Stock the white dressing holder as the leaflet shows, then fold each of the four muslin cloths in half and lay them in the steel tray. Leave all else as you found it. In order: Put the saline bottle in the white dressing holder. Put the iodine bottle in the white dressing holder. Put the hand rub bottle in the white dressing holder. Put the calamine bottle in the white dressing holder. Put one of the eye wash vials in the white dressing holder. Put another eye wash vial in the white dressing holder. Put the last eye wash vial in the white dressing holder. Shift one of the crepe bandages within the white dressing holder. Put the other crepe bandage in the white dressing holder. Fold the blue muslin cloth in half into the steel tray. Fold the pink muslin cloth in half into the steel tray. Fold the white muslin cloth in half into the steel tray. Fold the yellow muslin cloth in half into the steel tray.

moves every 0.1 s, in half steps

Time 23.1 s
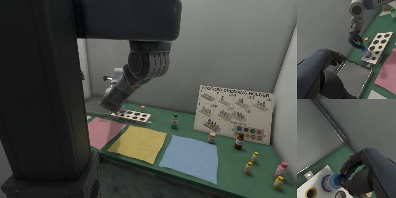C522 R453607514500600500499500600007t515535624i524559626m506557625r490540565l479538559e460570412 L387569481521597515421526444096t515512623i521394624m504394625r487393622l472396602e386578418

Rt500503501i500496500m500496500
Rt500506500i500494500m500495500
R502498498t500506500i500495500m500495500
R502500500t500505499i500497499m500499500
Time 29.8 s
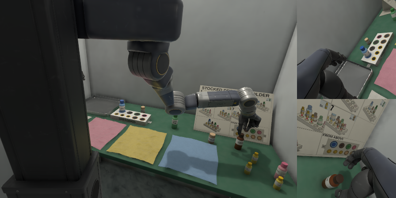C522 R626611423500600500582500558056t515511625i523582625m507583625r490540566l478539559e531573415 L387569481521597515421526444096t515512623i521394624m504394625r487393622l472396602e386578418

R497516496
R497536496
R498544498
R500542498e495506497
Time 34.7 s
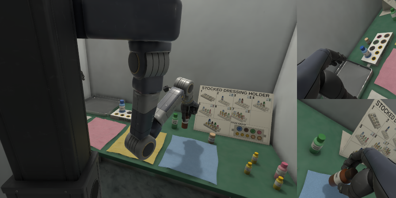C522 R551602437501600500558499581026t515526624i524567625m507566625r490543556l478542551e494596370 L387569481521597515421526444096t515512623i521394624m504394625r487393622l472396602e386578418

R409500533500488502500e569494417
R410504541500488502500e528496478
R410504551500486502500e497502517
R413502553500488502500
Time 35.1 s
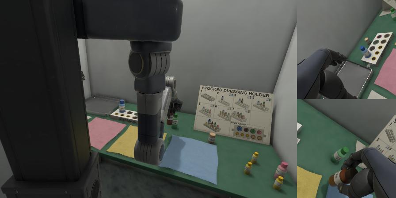C522 R531603447500600500550500587026t515526624i524567625m507566625r490543556l478542551e503595361 L387569481521597515421526444096t515512623i521394624m504394625r487393622l472396602e386578418

R412500551500488502500
R414500548500486500500
R416502548500486500500
R416500550502488502500
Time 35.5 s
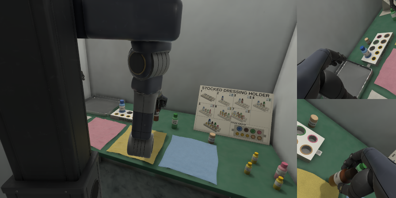C522 R512603458500600500542500591026t515526624i524567625m507566625r490543556l478542551e495596370 L387569481521597515421526444096t515512623i521394624m504394625r487393622l472396602e386578418

R415500552502488502500
R415502552500488500500
R422502557500488500500
R430504565e435478550
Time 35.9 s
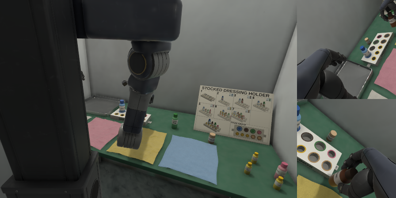C522 R494604471500600500534500594026t515526624i524567625m507566625r490543556l478542551e483594379 L387569481521597515421526444096t515512623i521394624m504394625r487393622l472396602e386578418

R440506574502496500500
R443508579502496500500
R447510580500496500500
R447510580
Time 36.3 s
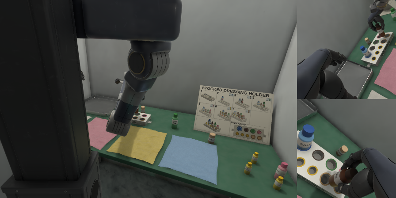C522 R481606489500600499531501595026t515526624i524567625m507566625r490543556l478542551e471587391 L387569481521597515421526444096t515512623i521394624m504394625r487393622l472396602e386578418

R449510580502498502500
R449512580502496502500
R454516573
R467522550
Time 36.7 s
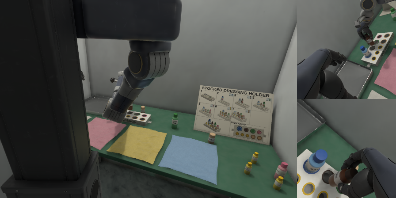C522 R469609506500600499529501596026t515526624i524567625m507566625r490543556l478542551e465579404 L387569481521597515421526444096t515512623i521394624m504394625r487393622l472396602e386578418

R483526526502500500500t502518495i498491498m500491497
R496530509
R502526502
hold
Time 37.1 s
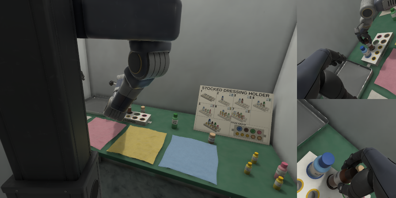C522 R468615509500600500529500596026t515526624i523567625m507566625r490543556l478542551e465578406 L387569481521597515421526444096t515512623i521394624m504394625r487393622l472396602e386578418

R504504497
hold
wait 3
R504498497
R505498497
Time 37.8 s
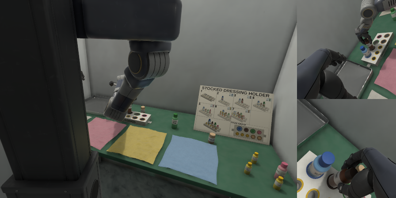C522 R468616509500600500529500596026t515526624i523567625m507566625r490543556l478542551e466578406 L387569481521597515421526444096t515512623i521394624m504394625r487393622l472396602e386578418

hold
hold
hold
R502502498
R502504500
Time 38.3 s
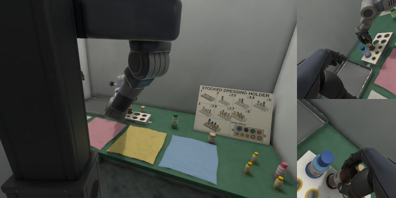C522 R469616509500600500529500596026t515526624i523567625m507566625r490543556l478542551e466578406 L387569481521597515421526444096t515512623i521394624m504394625r487393622l472396602e386578418

R502506500
R502504498
R502504498
R500504498
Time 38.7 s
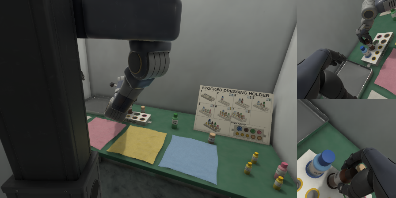C522 R469617509500600500529500596026t515526624i523567625m507566625r490543556l478542551e466579406 L387569481521597515421526444096t515512623i521394624m504394625r487393622l472396602e386578418

R502504498
R502504498
R502504498
R502504498
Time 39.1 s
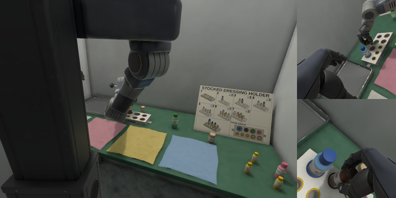C522 R469619509500600500529500596026t515526624i523567625m507566625r490543556l478542551e467579405 L387569481521597515421526444096t515512623i521394624m504394625r487393622l472396602e386578418

R502502498
R502500498
hold
hold
R502504498e494496501
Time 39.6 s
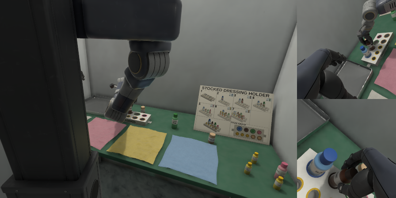C522 R469619509500600500529500596026t515526624i523567625m507566625r490543556l478542551e467579405 L387569481521597515421526444096t515512623i521394624m504394625r487393622l472396602e386578418

R502510498
R500510498
R502510498
R502510498
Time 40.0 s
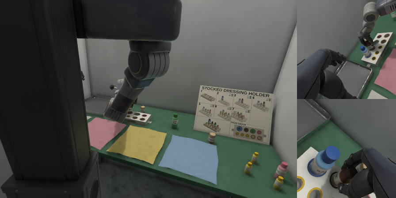C522 R469622509500600500529500596026t515526624i523567625m507566625r490543556l478542551e466579405 L387569481521597515421526444096t515512623i521394624m504394625r487393622l472396602e386578418

R502510498
R502510498
R502510498
R502506498
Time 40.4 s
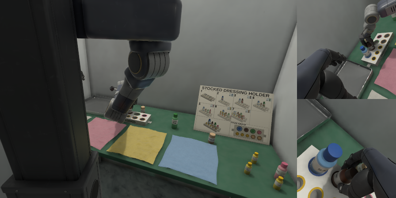C522 R469624509500600500529500596026t515525624i523567625m507566625r490543556l478542551e467579405 L387569481521597515421526444096t515512623i521394624m504394625r487393622l472396602e386578418

hold
hold
R502500498
R502498498
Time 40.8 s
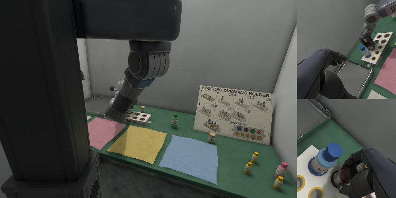C522 R469624509500600500529500596026t515525624i523567625m507566625r490543556l478542551e467579405 L387569481521597515421526444096t515512623i521394624m504394625r487393622l472396602e386578418

R502494498
R502492498
R502492498
hold
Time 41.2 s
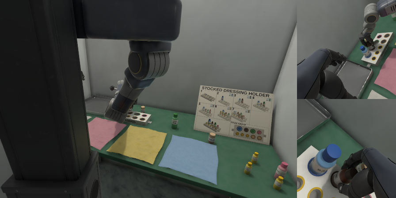C522 R469623509500600500529500596026t515525624i523567625m507566625r490543556l478542551e467579405 L387569481521597515421526444096t515512623i521394624m504394625r487393622l472396602e386578418

hold
hold
R502504498
R502506498
R502504498
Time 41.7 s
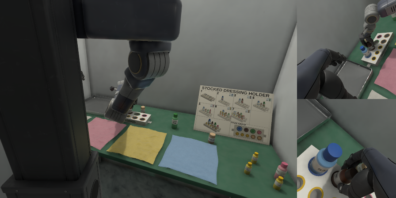C522 R469624509500600500529500596026t515525624i523567625m507566625r490543556l478542551e467580405 L387569481521597515421526444096t515512623i521394624m504394625r487393622l472396602e386578418

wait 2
Rt500509498i499495499m500496499
Rt499500500i500499500m500499500
Rt500499500i500502500m500501500
Rt500498500i500503500m500503500
Rt500497500i500504500m500504500
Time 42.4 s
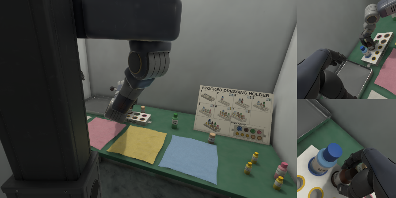C522 R469624509500600500529500596031t515523625i523569625m507568626r490543556l478542551e467580405 L387569481521597515421526444096t515512623i521394624m504394625r487393622l472396602e386578418

Rt500493500i500507500m500509500r500499502l500499501
Rt500490500i500511500m500512500r500496504l501497503
Rr500499505l500499504
Rr500499503l500499503
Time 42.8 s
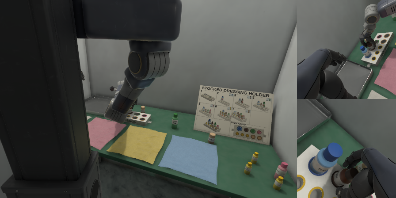C522 R469624509500600500529500596051t515514625i523579625m507580626r490541560l478540554e467580405 L387569481521597515421526444096t515512623i521394624m504394625r487393622l472396602e386578418

Rm499501500r500501504l501499505
hold
Rr500501503l501500504
Rr500500502
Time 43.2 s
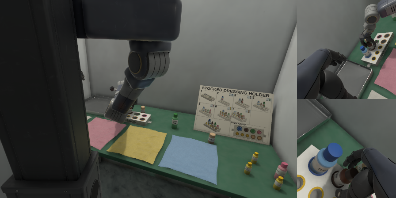C522 R469624509500600500529500596054t515512625i523581625m506581626r490542564l479539559e467580405 L387569481521597515421526444096t515512623i521394624m504394625r487393622l472396602e386578418

hold
Rr500499501
hold
Rr500499501
R502484498t500497500i500503500m500503500
R502460498
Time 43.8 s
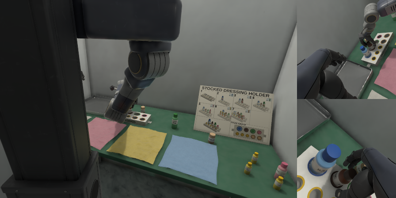C522 R469622509500600500529500596057t515511625i523582625m506583626r490540566l479539560e467579405 L387569481521597515421526444096t515512623i521394624m504394625r487393622l472396602e386578418

R502440498
R504434497
R509436494
R518440488
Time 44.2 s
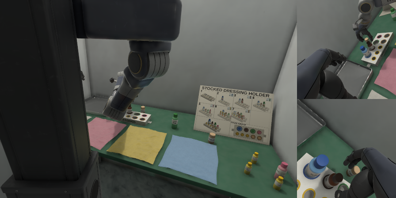C522 R470608508500600500529500596059t515509625i523584625m506584626r490540566l479539560e465577406 L387569481521597515421526444096t515512623i521394624m504394625r487393622l472396602e386578418

R538452476500502500500
R562470463500506500500e503510487
R578486453500508500500
R584492452498508500500
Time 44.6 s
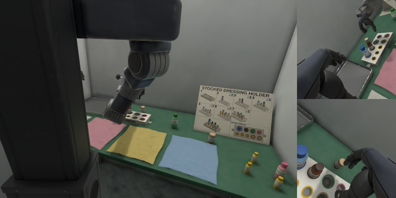C522 R483602500500600501533499594059t515509625i523584625m506584626r490540566l479539560e466580403 L387569481522597515421526444096t515512623i521394624m504394625r487393622l472396602e386578418

R584492452498506500500
R585494454500506500500
R585496456500508500500
R585496458500510500500
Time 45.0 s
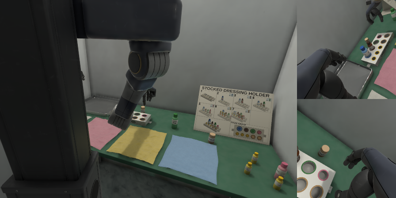C522 R502601490500600500538500592059t515509625i523584625m506584626r490540566l479539560e472585400 L387569481521597515421526444096t515512623i521394624m504394625r487393622l472396602e386578418

R586498462500510500500
R588500462500508500500e517506503
R588500462500508500500
R588498464500510500500
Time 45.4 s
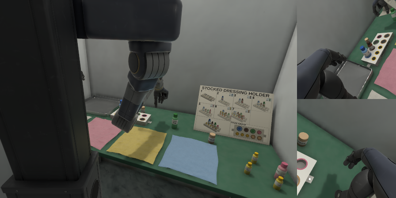C522 R521601482500600501544500590059t515509625i523584625m506584626r490540566l479539560e476587399 L387569481521597515421526444096t515512623i521394624m504394625r487393622l472396602e386578418

R588498464500510500500
R588500462500508498500
R586502462500508498500
R582508463500510500500
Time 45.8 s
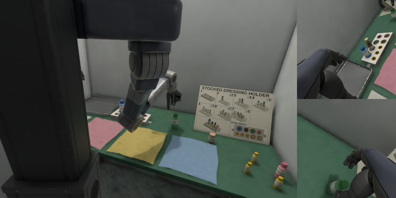C522 R540601474500600500550500586059t515509625i523584625m506584626r490540566l479539560e482587401 L387569481521597515421526444096t515512623i521394624m504394625r487393622l472396602e386578418

R565516470
R541524481
R520522490
R507512494500502500500
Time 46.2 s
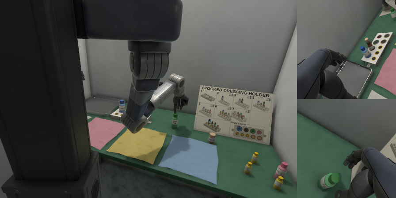C522 R548606471500600500552500585059t515509625i523584625m506584626r490540566l479539560e485588401 L387569481521597515421526444096t515512623i521394624m504394625r487393622l472396602e386578418

hold
R500498498
hold
R496506501
R491520504e492502491
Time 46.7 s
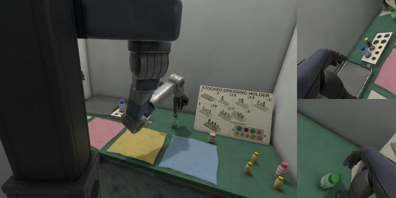C522 R548607471500600500553500585059t515509625i523584625m506584626r490540566l479539560e485588401 L387569481521597515421526444096t515512623i521394624m504394625r487393622l472396602e386578418

R490532502
R492536502
R496538499
R498538498
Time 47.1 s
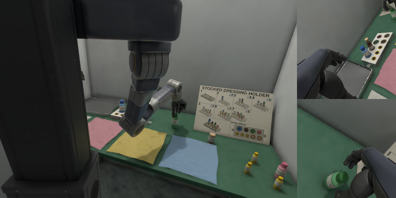C522 R546615472500600500553500585059t515509625i523584625m506584626r490540566l479539560e485590396 L387569481521597515421526444096t515512623i521394624m504394625r487393622l472396602e386578418

R500538498
R502540498
R502530498
R500514498
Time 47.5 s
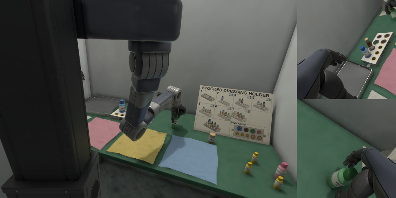C522 R546623472500600500553500585059t515509625i523584625m506584626r490540566l479539560e486592392 L387569481521597515421526444096t515512623i521394624m504394625r487393622l472396602e386578418

hold
R500498498
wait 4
R498498500
hold
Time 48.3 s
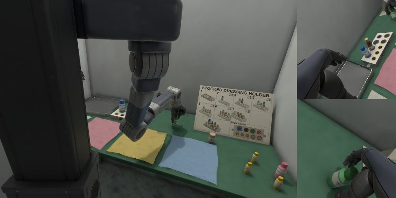C522 R546623472500600500553500585059t515509625i523584625m506584626r490540566l479539560e486592392 L387569481521597515421526444096t515512623i521394624m504394625r487393622l472396602e386578418

hold
hold
Rt500505500i500495500m500495500
hold
Rt500505500i500495500m500495500
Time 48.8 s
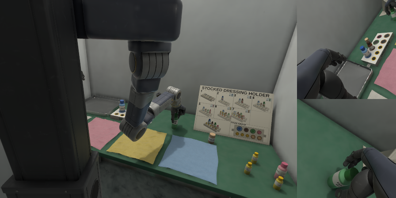C522 R546623472500600500553500585052t515513625i523580625m506580626r490540566l479539560e486592392 L387569481521597515421526444096t515512623i521394624m504394625r487393622l472396602e386578418

Rt500504500i500495500m500494500
Rt500504500i500495500m500494500
Rt500504500i500495500m500494500
Rt500504500i500495500m500494500
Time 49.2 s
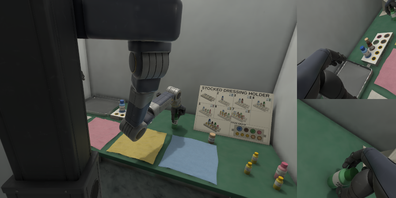C522 R546623472500600500553500585041t515517625i523574625m506573626r490540566l479539560e486592392 L387569481521597515421526444096t515512623i521394624m504394625r487393622l472396602e386578418

Rt500504500i500495500m500494500
Rt500505500i500495500m500494500
Rt500505500i500495500m500497500
Rt500500499i500495500m500500499
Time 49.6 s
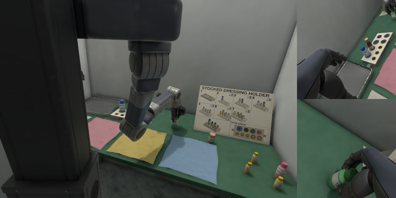C522 R546623472500600500553500585033t515520625i524569626m506568626r490540566l479539560e486592392 L387569481521597515421526444096t515512623i521394624m504394625r487393622l472396602e386578418

Rt500505499i500498499m500496498
Rt501512498i500496499m500493498r500500498l500500498
Rt501516497i499496498m500493498r500500497
Ri499495499l501500497
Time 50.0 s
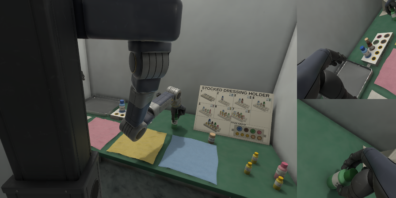C522 R546623472500600500553500585031t515521624i524568625m506568625r490540564l479539558e486592392 L387569481521597515421526444096t515512623i521394624m504394625r487393622l472396602e386578418

Ri499494499m500493498r500500497
Rr500500497l501500497
Rr500500497
Rt501514497m500492497r500500497l500500498
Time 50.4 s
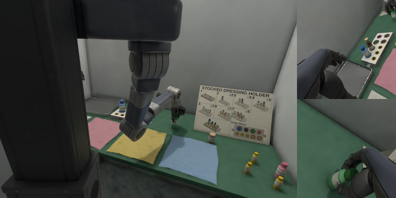C522 R546623472500600500553500585031t515522624i524568626m506568626r491540561l479539555e486592392 L387569481521597515421526444096t515512623i521394624m504394625r487393622l472396602e386578418

R500486498t501515497i499493498r500500497l500500498
R500460498l500500498
R496442501r499501498l500501498
R489438504t501517496m499491497
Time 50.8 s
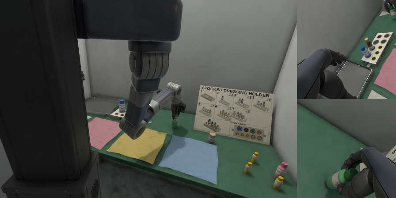C522 R546616472500600500553500585030t515522624i524567625m506567625r490540558l479540553e485591395 L387569481521597515421526444096t515512623i521394624m504394625r487393622l472396602e386578418

R468450515500496500500t501518496i499492498l500501499e481486526
R439468529500494500500r500501499l500501499
R418482537500492500500m500491497
R412492540500490500500r500502499l500501499
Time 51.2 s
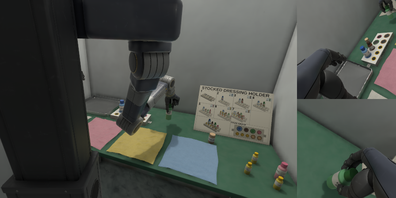C522 R534608478500600500549500587030t515522624i524567625m506567625r490541557l478541551e481589398 L387569481521597515421526444096t515512623i521394624m504394625r487393622l472396602e386578418

R410496541500490500500
R410496541500492500500
R412496540500492500500
R412496540500492500500e470484512
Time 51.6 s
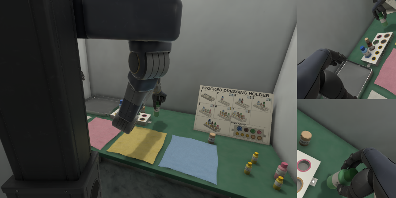C522 R514608488500600500543500590030t515522624i524567625m506567625r490543556l478542551e476587398 L387569481521597515421526444096t515512623i521394624m504394625r487393622l472396602e386578418

R412496540500492500500e468480515
R412494540500490502500e471480518
R412496540500490502500
R414500540502492500500
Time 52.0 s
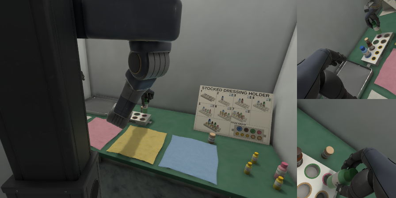C522 R495607497500600500537500593030t515522624i524567625m506567625r490543556l478542551e470583401 L387569481521597515421526444096t515512623i521394624m504394625r487393622l472396602e386578418

R428506535502494500500
R452514524500496500500
R476520513
R491524504
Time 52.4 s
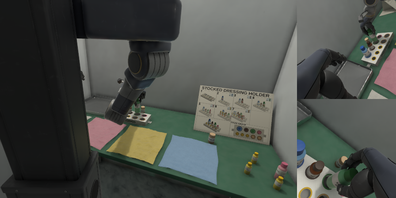C522 R483610503500600500534500594030t515522624i524567625m506567625r490543556l478542551e467580403 L387569481521597515421526444096t515512623i521394624m504394625r487393622l472396602e386578418

R498518500
hold
hold
hold
R502500498
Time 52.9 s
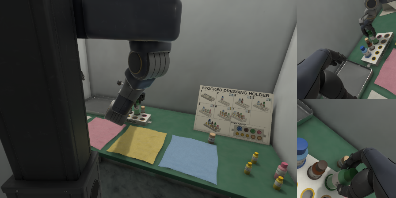C522 R482613504500600500534500594030t515522624i524567625m506567625r490543556l478542551e468581403 L387569481521597515421526444096t515512623i521394624m504394625r487393622l472396602e386578418

hold
R504502499
R504504499
R504504499
